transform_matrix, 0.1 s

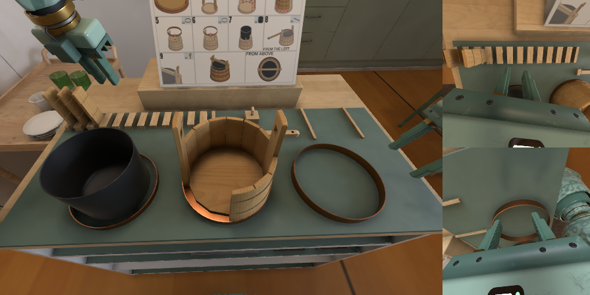R 408 -395 103, 0 33 -94, -100 0 0, 60. L 602 250 181, 22 -7 -97, -22 -97 2, 24. Base. Camera 201 -2 414, 62 -2 -78, -3 -100 0
right matrix: 0.005 -1.000 0.000 0.408 -0.943 -0.005 0.334 -0.395 -0.334 -0.002 -0.943 0.103; gripper: 0.060
left matrix: 0.950 -0.224 0.219 0.602 -0.212 -0.974 -0.074 0.250 0.230 0.024 -0.973 0.181; gripper: 0.024
base: 0.000 0.000 0.000

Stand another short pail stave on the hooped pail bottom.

right matrix: 0.005 -1.000 0.000 0.408 -0.943 -0.005 0.333 -0.395 -0.333 -0.002 -0.943 0.103
left matrix: 0.967 -0.043 0.250 0.614 -0.034 -0.999 -0.041 0.309 0.252 0.031 -0.967 0.179
